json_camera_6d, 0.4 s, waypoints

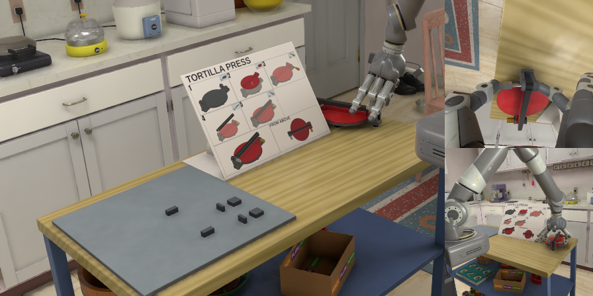R 482 -132 1890, -10 87 48, -61 33 -72, 74, tips 0 -50 171, 30 121 160, 0 47 172, -30 123 158. Camera 734, -8 -91 -40
{"arm": {"position": [0.482, -0.132, 1.890], "rotation": [0.789, 0.365, -0.495, -0.606, 0.328, -0.725], "gripper": 0.074, "thumb": [0.000, -0.050, 0.171], "index": [0.030, 0.121, 0.160], "middle": [0.000, 0.047, 0.172], "ring": [-0.030, 0.123, 0.158]}}

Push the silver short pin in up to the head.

{"arm": {"position": [0.479, -0.133, 1.888], "rotation": [0.787, 0.234, -0.571, -0.617, 0.343, -0.709], "gripper": 0.030, "thumb": [0.000, -0.032, 0.172], "index": [0.030, 0.113, 0.167], "middle": [0.000, 0.021, 0.171], "ring": [-0.030, 0.113, 0.166]}}
